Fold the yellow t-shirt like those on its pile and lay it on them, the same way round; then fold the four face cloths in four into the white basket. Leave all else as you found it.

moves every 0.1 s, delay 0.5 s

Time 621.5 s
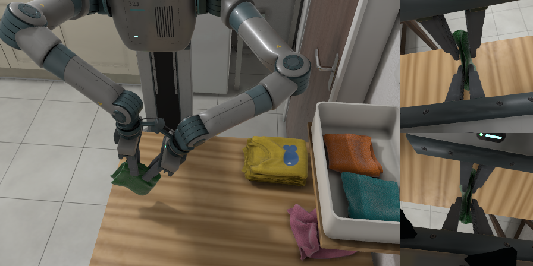C547 R452750445496600501492500400023e388643483 L459756444443582504508501600011e569687486

hold
hold
hold
hold
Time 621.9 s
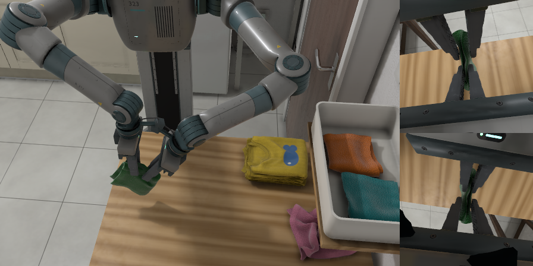C547 R452750445496600501492500400023e388643483 L459756444443582504508501600011e569687486

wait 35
R499499502500500500523
hold
hold
hold
R498494501500500498500
R494484501499500496500 L500498501
R489474502499500494500 L499497501
R483469503499500493500e467487511 L499496501
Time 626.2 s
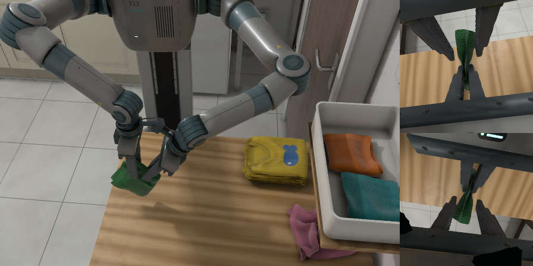C547 R452750446496600501492500400046e388643483 L459756444443582504508501600011e569687486

R479472503499500494500e467489512 L499495501500500497500
R476482502e472492510 L501495501499500491500
R473493500498500499497 L505494500499500485500
R470499499498501501500 L509492500498500481500
